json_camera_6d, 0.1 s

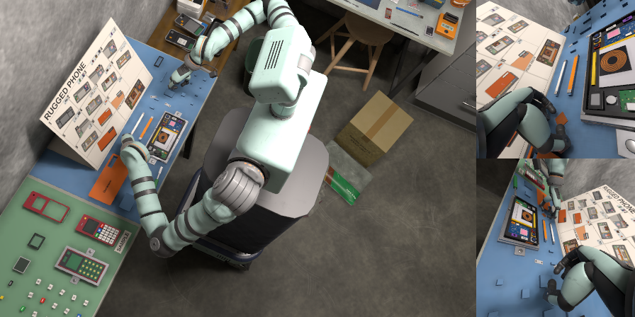R -218 -264 1628, -17 36 92, -87 38 -31, 5, tips 14 27 91, 15 52 92, 5 36 62. L -383 -33 1570, -18 36 92, 43 87 -26, 13, tips 14 -21 90, 14 -57 92, 5 -36 62. Base. Camera 2297, 17 -36 -92
{"right": {"position": [-0.218, -0.264, 1.628], "rotation": [0.455, 0.854, -0.251, -0.874, 0.375, -0.307], "gripper": 0.005, "thumb": [0.014, 0.027, 0.091], "index": [0.015, 0.052, 0.092], "middle": [0.005, 0.036, 0.062]}, "left": {"position": [-0.383, -0.033, 1.570], "rotation": [0.887, -0.346, 0.307, 0.427, 0.866, -0.258], "gripper": 0.013, "thumb": [0.014, -0.021, 0.090], "index": [0.014, -0.057, 0.092], "middle": [0.005, -0.036, 0.062]}, "base": [0.000, 0.000, 0.000]}

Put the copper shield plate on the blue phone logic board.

{"right": {"position": [-0.218, -0.264, 1.628], "rotation": [0.455, 0.855, -0.251, -0.875, 0.376, -0.307], "gripper": 0.004, "thumb": [0.014, 0.027, 0.091], "index": [0.015, 0.052, 0.092], "middle": [0.005, 0.036, 0.061]}, "left": {"position": [-0.383, -0.032, 1.574], "rotation": [0.887, -0.346, 0.306, 0.427, 0.866, -0.259], "gripper": 0.013, "thumb": [0.014, -0.021, 0.090], "index": [0.014, -0.058, 0.092], "middle": [0.005, -0.036, 0.062]}, "base": [0.000, 0.000, 0.000]}
